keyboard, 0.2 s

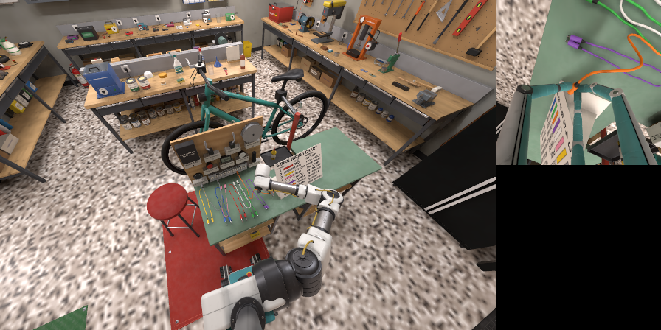R 149 1051 543, 25 96 8, -38 3 92, 5, tips 0 -19 198, 4 1 200, -4 1 200. Base. Camera 1166, -1 80 59, 100 1 0

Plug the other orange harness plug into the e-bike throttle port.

> a34 r3 w33 i1 q20 j4 z18
